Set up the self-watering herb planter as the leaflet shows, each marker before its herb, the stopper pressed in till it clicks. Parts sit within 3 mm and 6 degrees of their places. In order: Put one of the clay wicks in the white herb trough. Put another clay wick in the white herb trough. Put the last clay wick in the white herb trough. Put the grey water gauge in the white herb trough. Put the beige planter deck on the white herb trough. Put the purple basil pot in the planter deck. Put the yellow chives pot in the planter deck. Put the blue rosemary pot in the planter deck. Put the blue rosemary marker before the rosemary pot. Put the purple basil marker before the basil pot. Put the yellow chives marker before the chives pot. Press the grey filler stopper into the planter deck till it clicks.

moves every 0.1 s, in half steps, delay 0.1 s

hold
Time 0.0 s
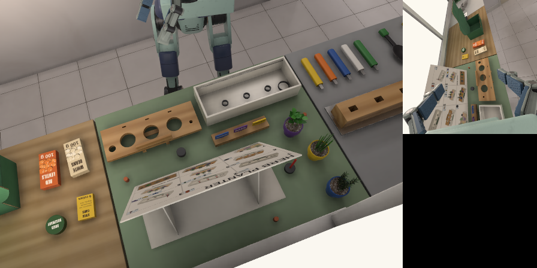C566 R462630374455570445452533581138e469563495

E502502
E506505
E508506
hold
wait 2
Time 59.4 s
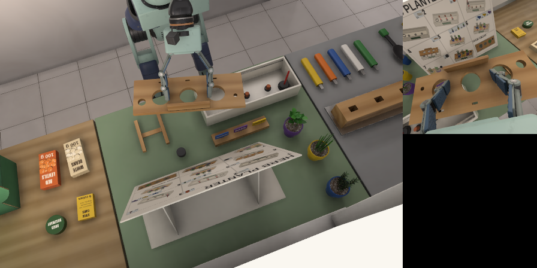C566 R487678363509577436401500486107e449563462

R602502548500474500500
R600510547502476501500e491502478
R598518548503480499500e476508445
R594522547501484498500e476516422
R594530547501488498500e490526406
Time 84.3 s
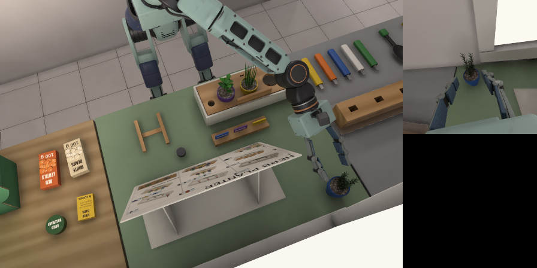C566 R581697310547557433418501443075e477621394

R517526476
R513526479
R513526481
R513524481
R512522483
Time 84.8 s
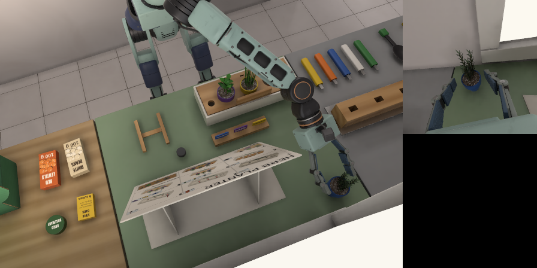C566 R585705303547557433418501443080e483630393

R508514490500500500500
hold
hold
hold
hold
R500500500500500500467
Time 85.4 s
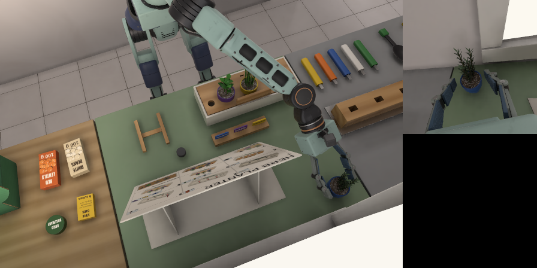C566 R586706302547557433418500443080e484632393

hold
hold
hold
hold
hold
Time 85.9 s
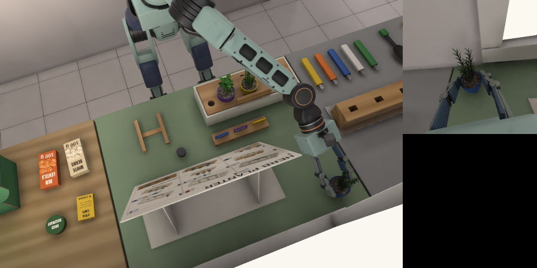C566 R586706302547557433418501443056e484632393

hold
hold
R499480502
R497460509
R482452534500504500500
R470458564500508500500
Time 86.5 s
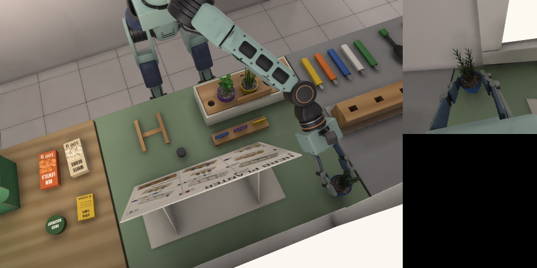C566 R585700304547557433418501443056e482626394

R461460584500512500500e461422516
R457462593500514500500
R456464597500516500500
R457464600499516502500
R460466598501516503500
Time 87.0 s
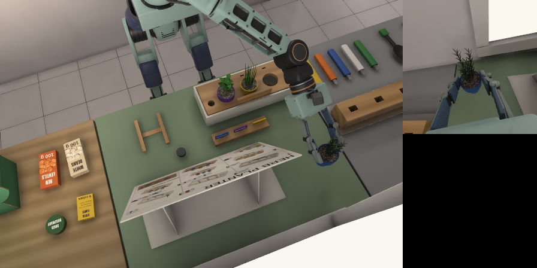C566 R574690328539557428412501453056e473605401

R462468597501516503500
R463466602502516501500
R465466602500514500500
R467468603500514500500e500454544
R471470602501514503500e502460543
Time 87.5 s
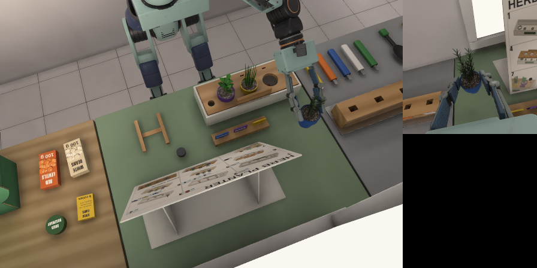C566 R564682355530557423407501464056e471590413

R473472603501512503500
R472476607500510500500
R466486605500508500500
R462498599499508502500
R452522579e511490518
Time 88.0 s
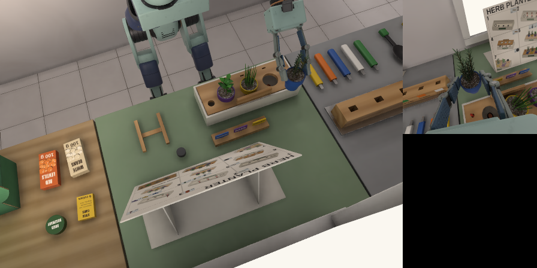C566 R554677385522557421404500473056e472580425

R447546556502506501500
R461554529502504501500
R481548512
R495528502
hold
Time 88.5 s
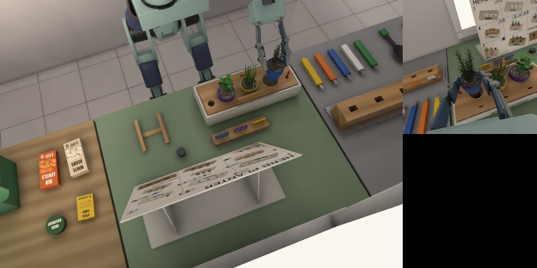C566 R546687393520557421403500476056e477583423

hold
R500500500
R500504500
R497516501
R497530503
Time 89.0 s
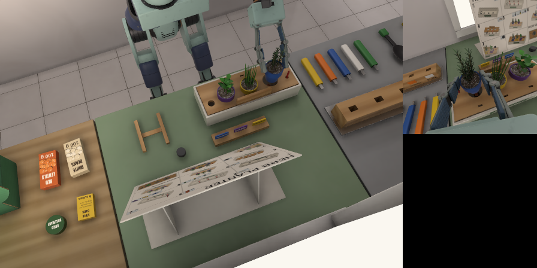C566 R545689393519558421403500476056e477584422

R497536501
R499536502
R499532502
R500528500
R500520500
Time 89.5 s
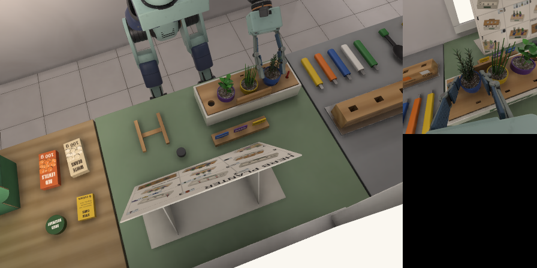C566 R545698393519558421403500476056e483591418

R500514500
hold
hold
R499502502500500500510
hold
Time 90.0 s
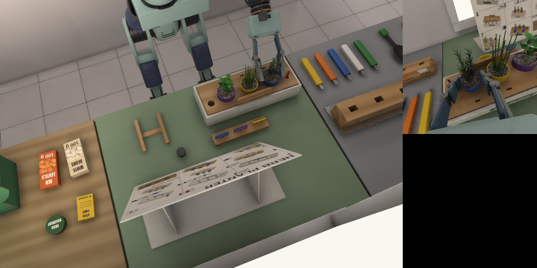C566 R545700393519558421403500476056e484592417

hold
R500500500
R499498502
R497484514
R495468528
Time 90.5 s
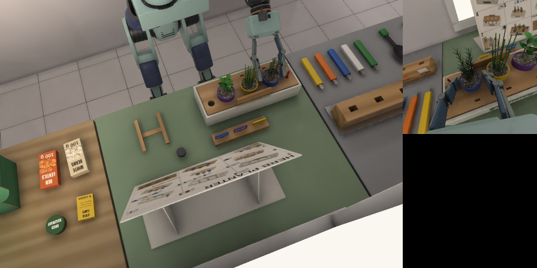C566 R545699394519558421403500476066e484591418

R491458537502500501500
R488452540504500501500e470460532
R481436542508500503500e446442547
R474422540511500504500e420426568
R471428524511498504500e413432574
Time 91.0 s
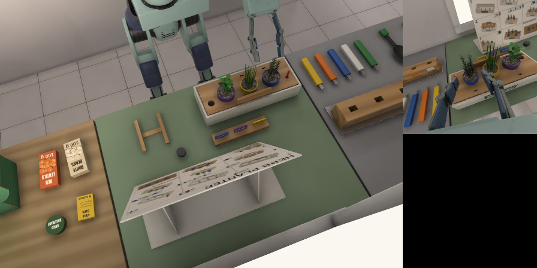C566 R540683405519562424403500475066e472577430

R473442505509498503500e420444574
R473450493509500503500e427450591
R474456489509500503500e435460590
R474464483509498503500e440482547
R473472474509498503500e436504484
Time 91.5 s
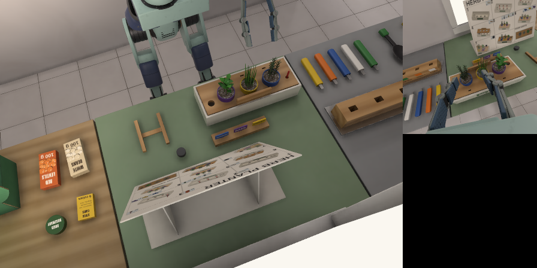C566 R533670404519569430404499473066e452566450

R473472468509500503500e431516453
R471472467509500503500
R461472453513498505500
R449474427519498506500
R443490413521496507500
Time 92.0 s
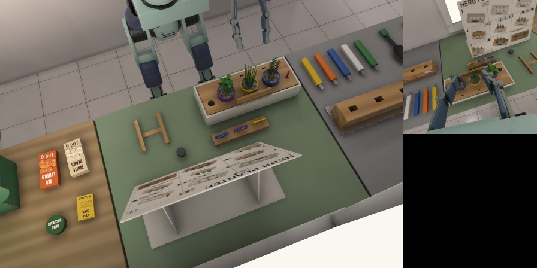C566 R524662392518578440404499471066e430574435

R445508407523496508500
R450526411521496507500
R456542413521496507500
R461556417521496507500e482558435
R468566421521496507500
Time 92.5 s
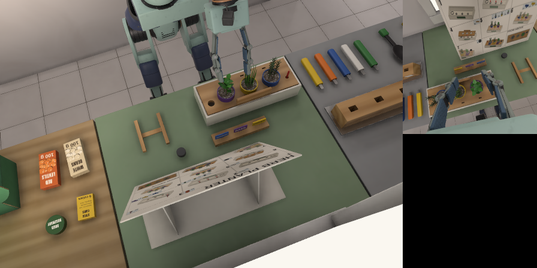C566 R510671365514591460406499466066e418588419

R473576425519496506500
R477578433517496506500
R480582440515498505500
R485580446511498504500e511562451
R490568461508498503500
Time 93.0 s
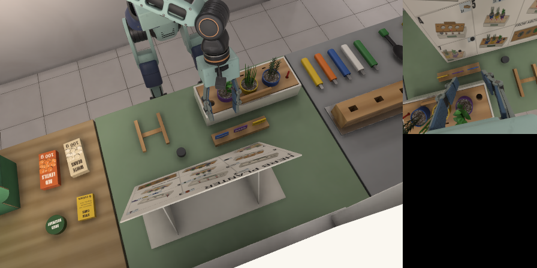C566 R505691348510596474407500463066e419605403

R495552477504498501500
R499528491
R501512498
hold
hold
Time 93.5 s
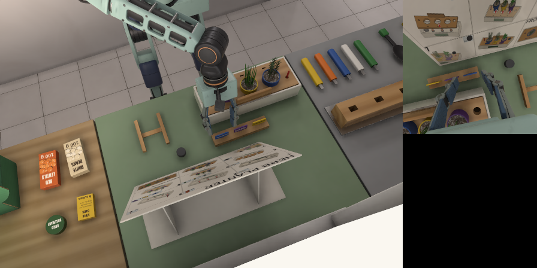C566 R504699345510597476407500463066e420610400

R502514494502502501486
R503530491
R503536491
R504532495
R501530496497500501500
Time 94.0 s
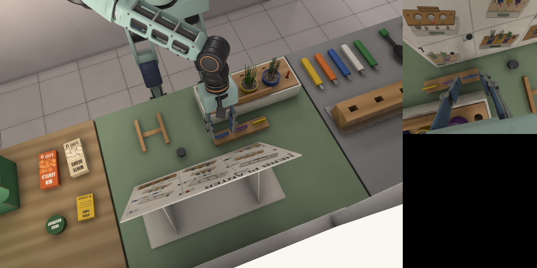C566 R505706343509597477407500464052e422614397

R501528496
hold
R500504500
hold
hold
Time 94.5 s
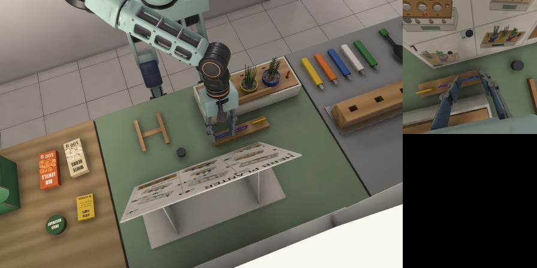C566 R505709343509597476407499463052e423615396

R500500500500500500482
hold
hold
hold
hold
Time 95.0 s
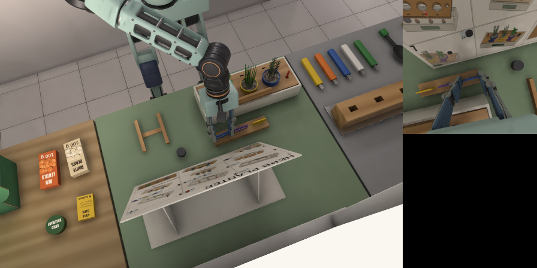C566 R505709343509597476407499463044e423615396

hold
hold
hold
R500480500e495498502
R499458502
R495442513
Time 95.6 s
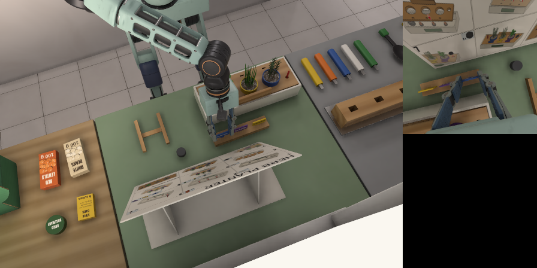C566 R505705343509597476407499463044e422614397

R493430525
R491422539
R489414549e478454541
R493412559503500499500e477456543
R496414562e483454545
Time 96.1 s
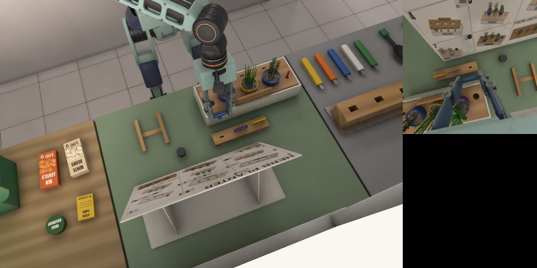C566 R503681356510596476407500463044e417601407

R501420566502502501500e490454543
R507426572e495458540
R518436582
R527452588
R540472588
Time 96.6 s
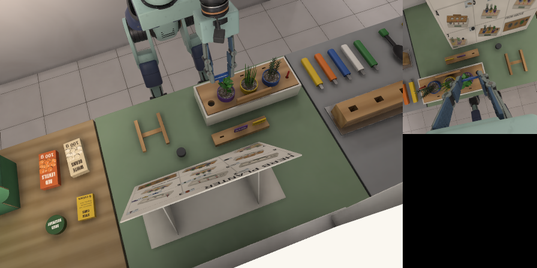C566 R506665375509597476407500464044e416589419

R549490591
R559510588
R561524580
R566536573e561486494
R567546563501500498500e570492488
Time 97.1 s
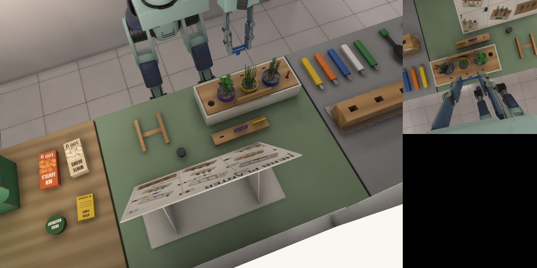C566 R521668398508597476407499464044e429582421

R570558547
R572566531
R567570508
R556570490
R537560485
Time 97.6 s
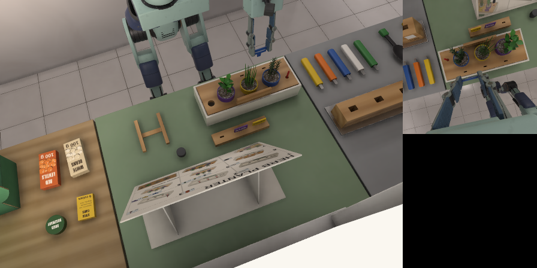C566 R539686405508597477407500464044e452584415

R517544489
R504524493
hold
hold
hold
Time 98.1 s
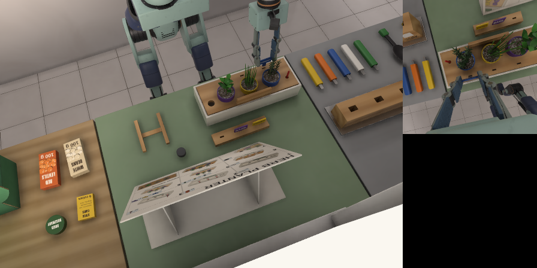C566 R541692403509597477407501464044e455587412

hold
R501502498
R503506497502500501500
R503508497
R501510498e499510489
R500510500
R500510500
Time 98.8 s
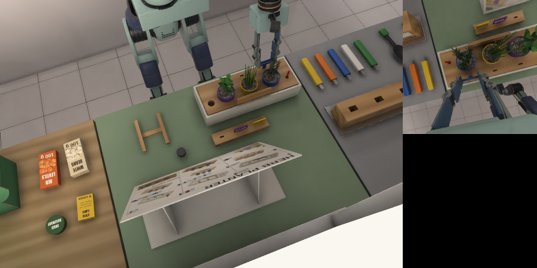C566 R541694403509597478407501464044e455589410

R500510500
R500510500
R500510500
R500512500
R500512500
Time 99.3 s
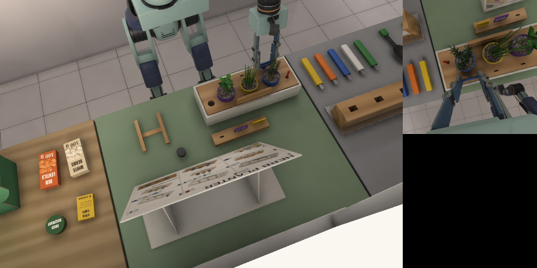C566 R541697403509597478407501464044e456590409

R500510500
hold
R500500500
hold
hold
hold
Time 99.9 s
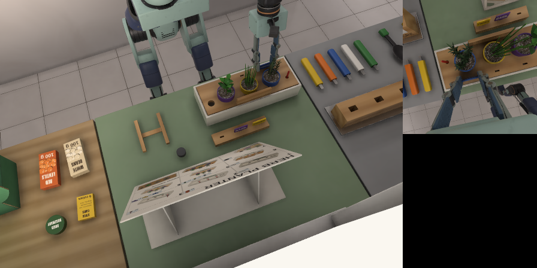C566 R541698403509597478407500464044e457590409

hold
hold
R500500500500500500510
R500500500500500500508
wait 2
R500496500
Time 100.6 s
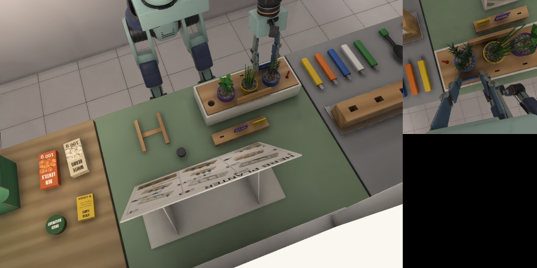C566 R541698403509597478407500464053e457590409

R499478502
R496456505
R491436514
R484422516502500501500e462472529
R475410506e450474527
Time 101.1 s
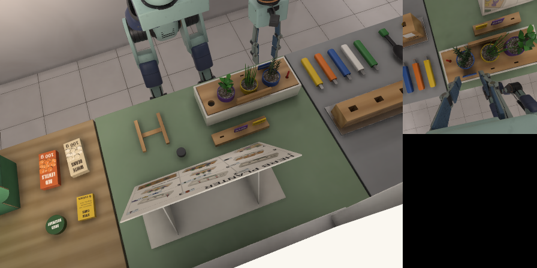C566 R539685405509597478407501464053e451584415

R468406489504500501500e445480524
R466408469e447488518
R463416454505500504500
R461432436
R460450419504500501500
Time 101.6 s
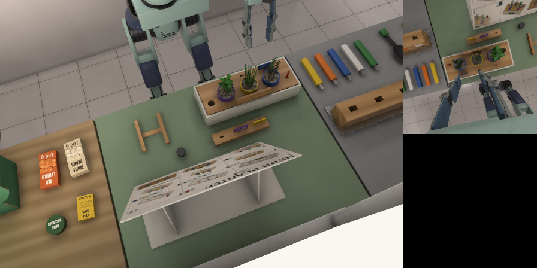C566 R529660394508598481407501464053e437582419

R463480405504500501500
R467508398505500504500
R476532403
R481550409501498503500e501546454
R484564416502500501500
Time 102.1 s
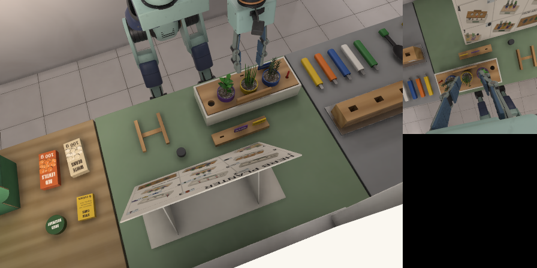C566 R522666368507599485407501463053e434591409

R489574422502500501500
R490584431501500503500
R494590443
R496592456500500500500
R498588470e505550468
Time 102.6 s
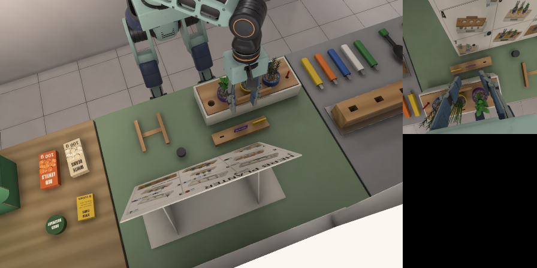C566 R520689352505599488407500463053e437605398

R500572483500498500500
R503550492
R501524496498500499500
R500508500
hold
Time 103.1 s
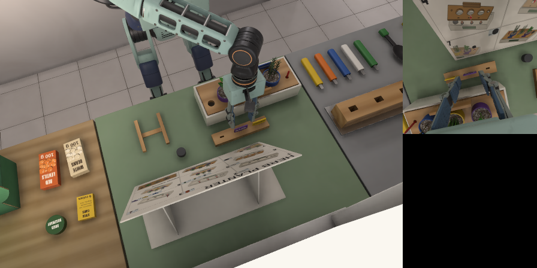C566 R520698350505599487407500463053e437611395

hold
R503518499
R505536498500502500500
R506542496
R503536497
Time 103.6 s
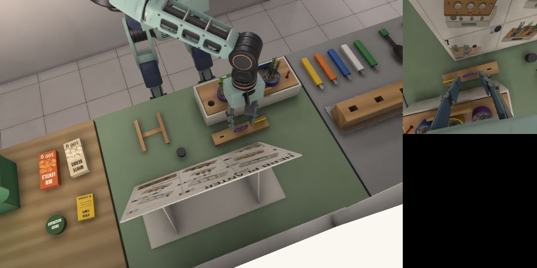C566 R521705349505599487407500463053e439613393

R501532498
R501528498
R500518500
hold
hold
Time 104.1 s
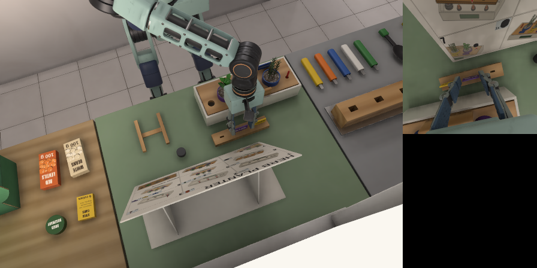C566 R521709349506599487407501463053e439616392

hold
R498506499499500502482
hold
hold
hold
hold
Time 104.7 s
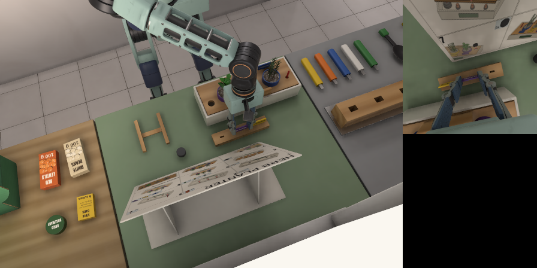C566 R521710349505599487407500463045e439616392

hold
hold
hold
R502482501
R500460500
R500436500
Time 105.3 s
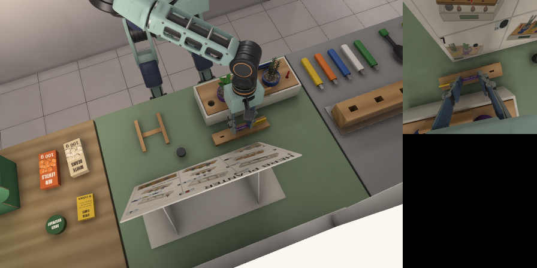C566 R521706349505599487407500463044e439614393

R497424503e493474514
R495412509
R492402518
R485400531
R479408543503500499500
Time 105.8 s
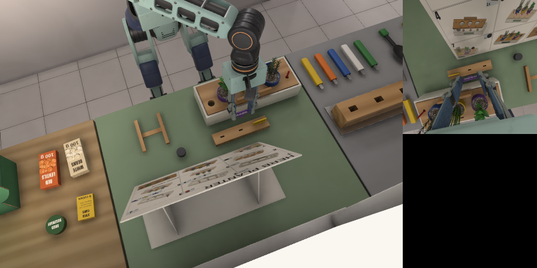C566 R519682353505599486407500463044e435602400

R472420558e462454542
R465434571e455456546
R459456581e450458553
R459476589502502501500e449464557
R459498594e448472552
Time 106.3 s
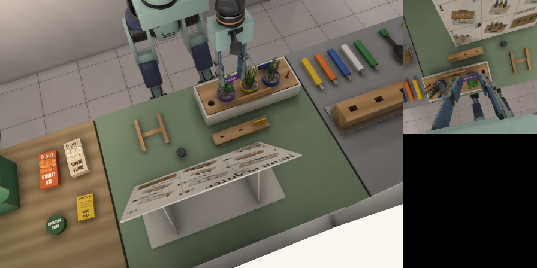C566 R509666373506599486407501464044e423590414

R463518595e453480545
R477550574
R488578555503500499500
R499590521
R505588498
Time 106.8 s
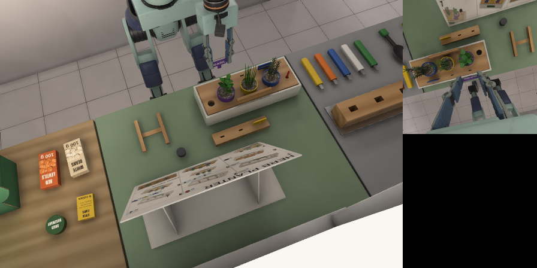C566 R503681390506599487407501464044e417588419

R507572492
R504552493
R501526498
hold
hold
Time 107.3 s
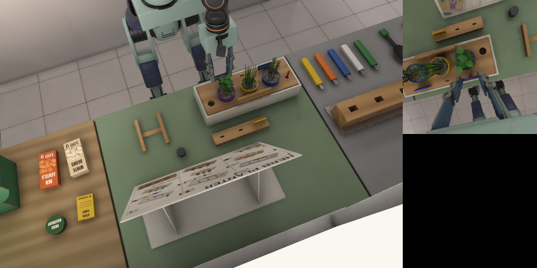C566 R504693388507599487407502464044e419591415

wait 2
R499500497
R498500495
R498504495
R499508497
R500510500499500502500
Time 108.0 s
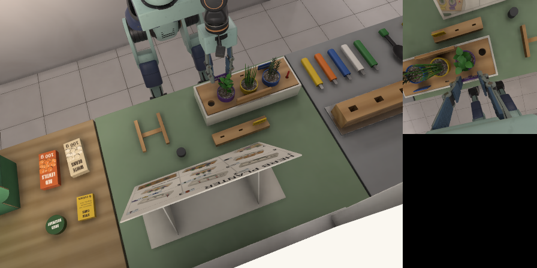C566 R504693387507599487407502464044e419591414

R500510500e503508491
R500510500e499510491
R500510500e500506494
R500512500e501502496
R500512500e503502497
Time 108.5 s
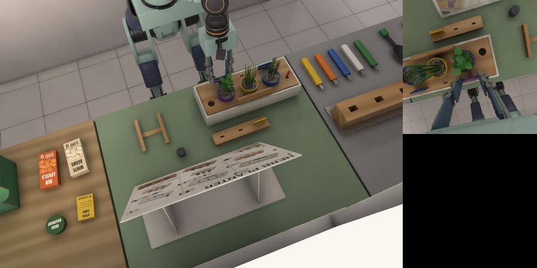C566 R504696387506599487407501464044e420593413

R500510500
R500510500
R500508500
hold
R500500500
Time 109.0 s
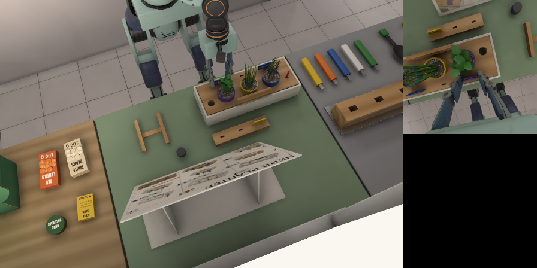C566 R504698387506599487407501464044e421593412

hold
hold
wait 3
R500500500500500500510
R500500500500500500508
hold
